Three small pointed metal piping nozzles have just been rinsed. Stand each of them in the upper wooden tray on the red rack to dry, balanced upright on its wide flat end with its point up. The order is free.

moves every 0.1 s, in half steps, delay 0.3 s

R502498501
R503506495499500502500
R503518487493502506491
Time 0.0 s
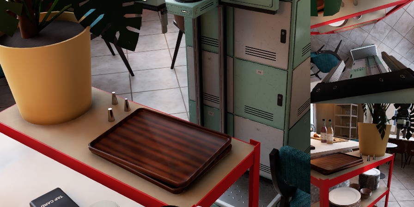C530 R480670680500600500423500564110e507550733

R502538475487506513500
R501556461480508519494
R501562454476508522500
R501558454476508522500
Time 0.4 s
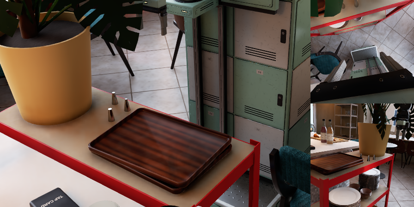C530 R480673678497600497424500565101e506551731

R502552456476508522493
R501546461478508520500
R498538464480506519500
R494534465480506519493
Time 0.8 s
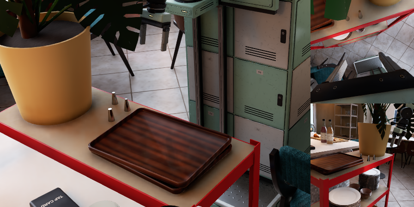C530 R479684670484598485427499569095e508554720

R492538457476508522500
R487542447475510526488e630596407
R480546433475514526500e624616409
R471550421479518525486
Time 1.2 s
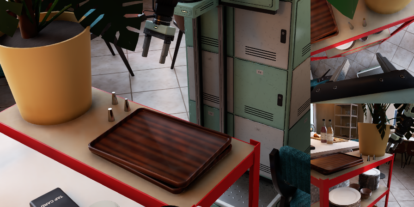C530 R479694661469591471431500573081e524562704

R459546413481522523500
R452536413483522523495
R459518430488518517500
R470506454491512513500
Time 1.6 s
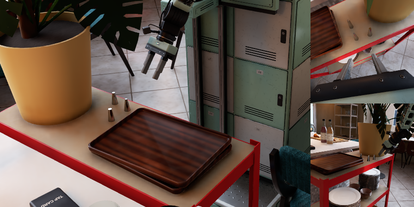C530 R474703647451579463439500580055e546583686

R484498477496508507500
R494498493
hold
hold
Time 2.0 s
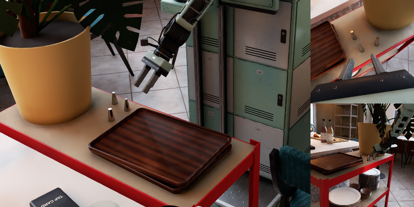C530 R466707635439570463449500586050e555602677

hold
hold
hold
R501498504
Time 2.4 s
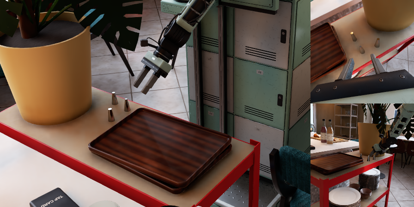C530 R466707634438570464450500586050e556603677

hold
hold
hold
R493506497500500500497
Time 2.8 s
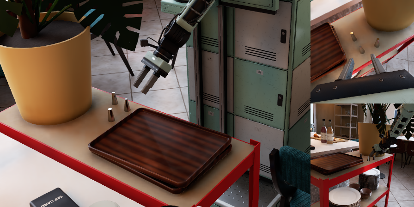C530 R466707634438570464450500586050e556603677

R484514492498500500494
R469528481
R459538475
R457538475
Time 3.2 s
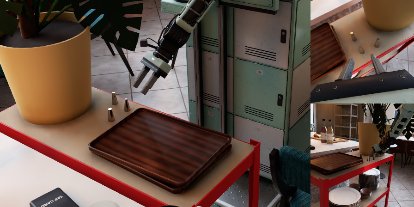C530 R465708634438570464450500586050e556604676

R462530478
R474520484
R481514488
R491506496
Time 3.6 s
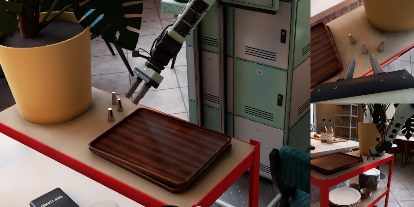C530 R457715629438569464450500586044e549611671

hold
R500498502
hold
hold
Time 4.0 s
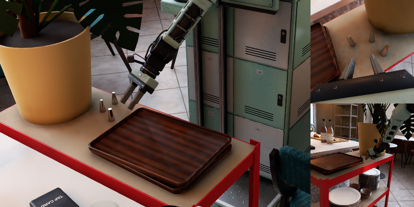C530 R453718627438569464450500586044e544614668

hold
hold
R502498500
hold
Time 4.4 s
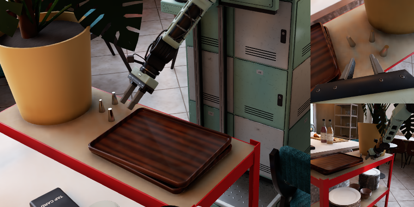C530 R453718627438569463450500586044e544614668

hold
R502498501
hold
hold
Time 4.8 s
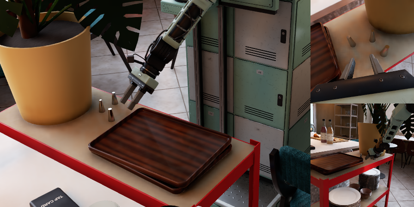C530 R453718627438569463450500586044e544614668

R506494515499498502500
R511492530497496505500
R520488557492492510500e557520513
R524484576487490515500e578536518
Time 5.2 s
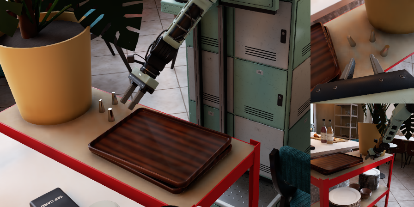C530 R453718627438569463449500586044e544614668

R520478592485486522500
R506472585483486525500
R480474552481484525500
R456480515483486525500
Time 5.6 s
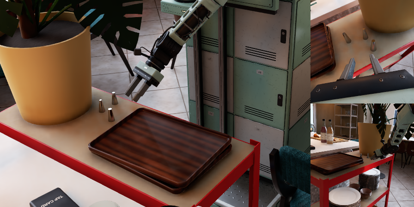C530 R457715639435562456444501583044e554618670

R443500487490492517500
R448516471496496507500e464550478
R455524467
R464526471
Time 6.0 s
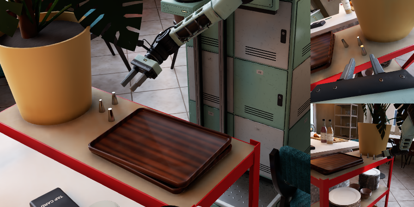C530 R452711648431545443436500577044e561632670

R472520478
R482514484
R490506492
hold
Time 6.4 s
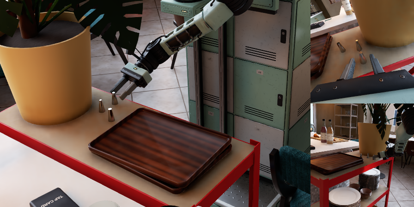C530 R443716641431543442436500576044e553640666

hold
hold
R502498500500500500469
hold
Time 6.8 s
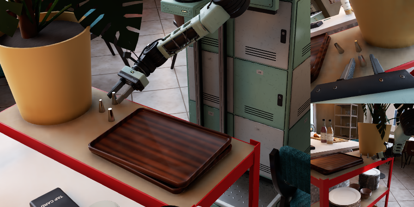C530 R441718640431543442436500577044e550642665

hold
hold
hold
hold
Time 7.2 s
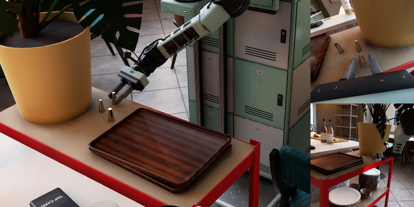C530 R441718640431543442436500577022e550642665

R503492503
R508482508500500500490
R513474509
R513472511
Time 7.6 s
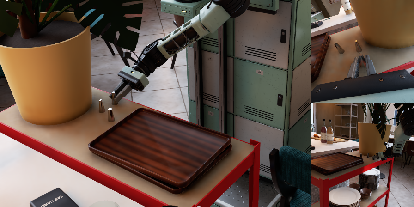C530 R441718640431543442436500577020e550642665

R509476510
R506486507
hold
hold
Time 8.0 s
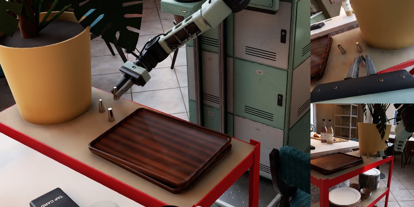C530 R443713641431543442436500576019e552637666

hold
hold
hold
R513494493e516500506
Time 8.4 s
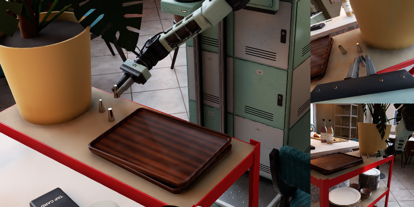C530 R444712642431543442436500577019e552636666

R526486481
R549476466
R567468451
R582466437e572466543
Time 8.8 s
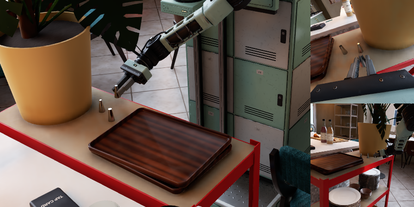C530 R445712641431543442435500576019e553636667

R583470427e575480546
R579480417498500500500e561498539
R571488409e544512529
R568496404e536524522
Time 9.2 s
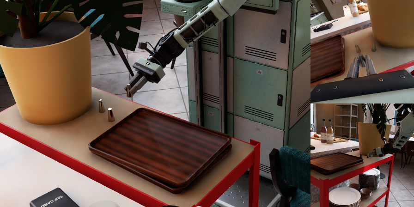C530 R459706630431543442436500576019e564629673

R565498402e531538517
R565498402
R566498404
R566498404
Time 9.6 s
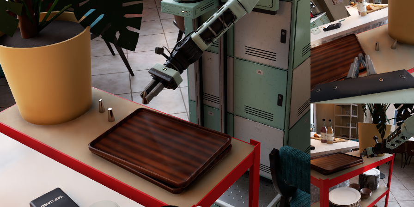C530 R473704611431543442436500577019e575631679

R566498404
R562498407
R557504412
R542520436
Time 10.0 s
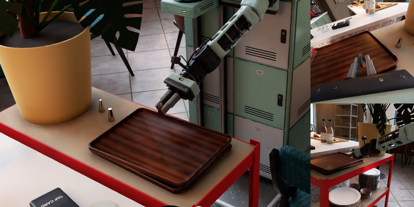C530 R485704591431543442436500577019e579641681

R524536463
R511536485
R503524497500500500525
R500512502
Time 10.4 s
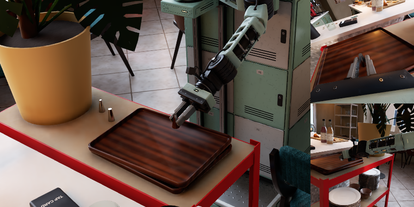C530 R495707575431543442436500577019e576654680

hold
hold
hold
hold
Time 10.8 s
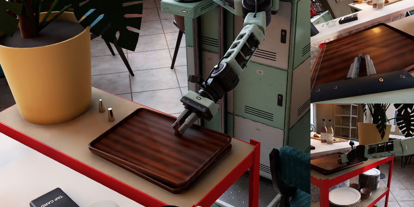C530 R496712574431543442436500577019e574660680

hold
hold
R511492510
R521486520
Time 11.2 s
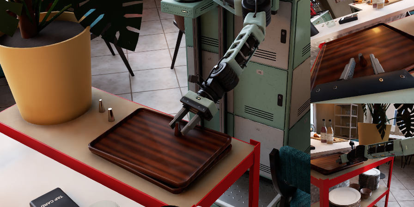C530 R496712574431543442436500577044e574660680

R538474538
R541466552
R508466558504508491500
R459478559510514483500
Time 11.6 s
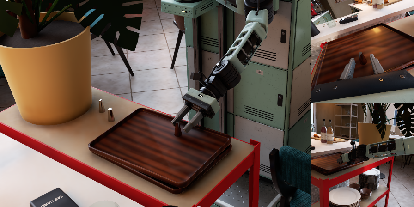C530 R499710576431543442436500577044e577658681

R419488556513520478500
R405494551515520478500
R399498553513520478500
R402500556513518478500
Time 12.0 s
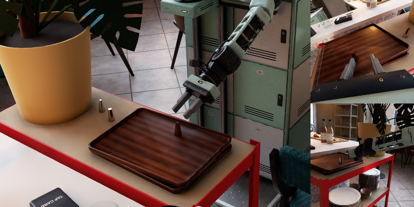C530 R497705588431550448441501580044e582645685

R406504562512518481500
R408506563510516481500
R409512567510514483500
R412512564510514483500
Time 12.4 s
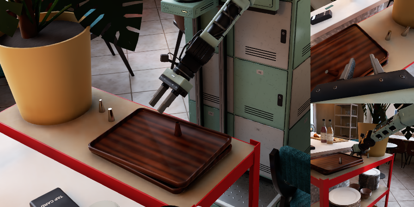C530 R478705598434565462452502588044e568626676

R418516554509512486500
R425520540507510488500
R434526518504506493500
R444530499
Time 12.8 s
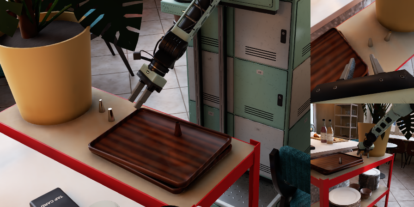C530 R459708611439575474461501592044e550613670

R452532489
R460526487
R471520489
R480512492
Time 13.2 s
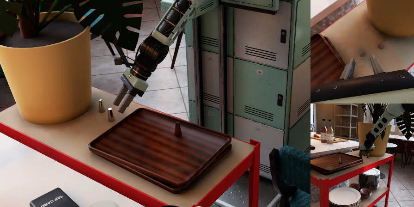C530 R446714614441578478465500594044e534612667

R489506496
hold
hold
hold
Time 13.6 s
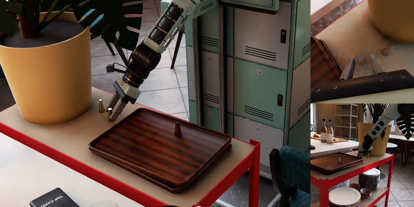C530 R441718612441578478465500594044e528617664

R502498501500500500468
hold
hold
hold
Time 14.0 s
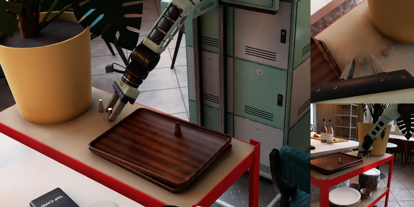C530 R440718612441578478465500594044e527617664

hold
hold
R503492503500500500492
R509482504
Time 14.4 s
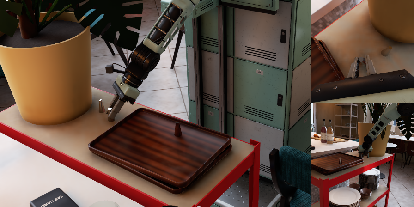C530 R440718612441578478465500594019e527617664

R514472505
R516470506
R512476505
R507486504
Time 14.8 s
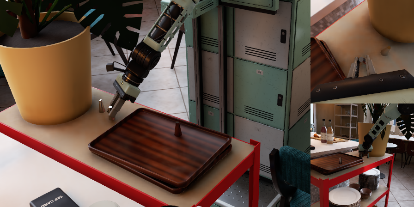C530 R441716612441578478464500593019e528616664

hold
hold
hold
R507488496
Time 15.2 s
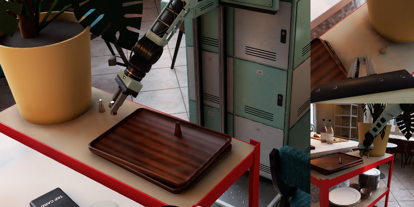C530 R443712613441578478465500594019e530612666

R520474487
R543462471
R564458458
R582468446
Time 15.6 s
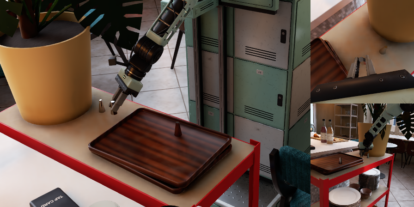C530 R444711612441578478465500594019e530612666

R590484437
R593496435
R593498435
R593500435498500500500
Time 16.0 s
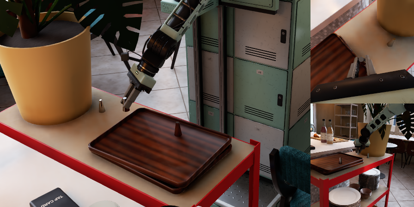C530 R457705603441578478465500594019e540612668

R583504443
R560520459
R538536477
R514536490
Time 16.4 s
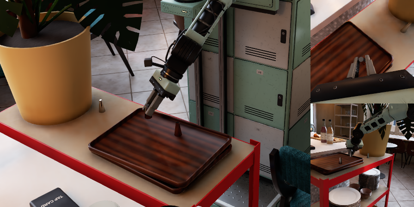C530 R475705589441578478465500594019e550622668

R505524497500500500525
R500512502
R500504502
hold
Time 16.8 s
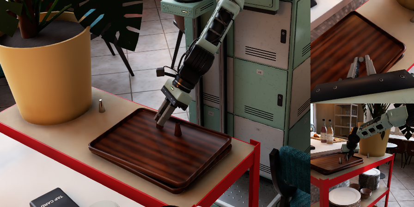C530 R482711584441578478465500594019e552631667

hold
hold
hold
hold
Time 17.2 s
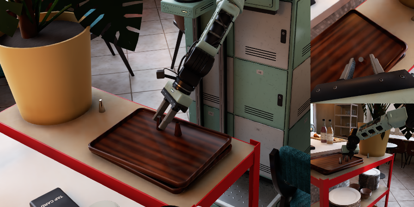C530 R482712584441578478465500594044e552632667

R514492507
R528484514
R550470529
R552464545500504500500
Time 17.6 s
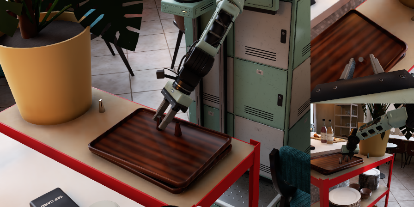C530 R482712584441578478465500594044e552632667

R508474560500516500500
R447490570500526500500
R407504574500530500500
R402506573500530500500
